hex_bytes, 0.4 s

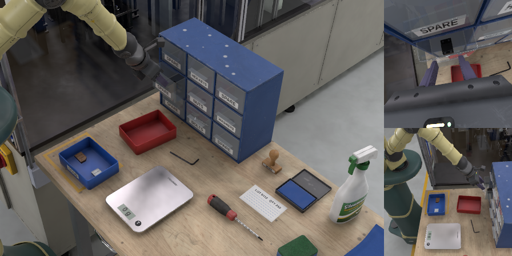R -81 1017 1342, 42 83 38, 66 0 -75, 48. Camera 1197, 2 68 74, 100 -3 0

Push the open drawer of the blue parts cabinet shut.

95D8048F97FC80B7FA90B
